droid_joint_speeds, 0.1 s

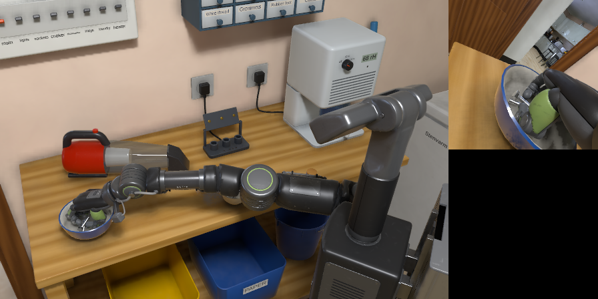R joints 96 -11 71 20 101 40 -161, 718 113 898, 20 13 -97, 93 28 23, 4, tips 18 36 96, 22 62 96, 7 50 63, -12 47 57, -26 45 52. Torso joints 660. Camera 25 653 1722, 37 -72 -58, -89 -46 1

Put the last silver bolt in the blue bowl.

[-0.01, -0.02, 0.01, -0.03, 0.00, 0.01, -0.02, 1.00, 0.000, 0.000, 0.000, 0.000, 0.000, 0.000, 0.000, 0.000, 0.000, 0.000, 0.000, 0.000, 0.000, 0.000, 0.000, 0.000]
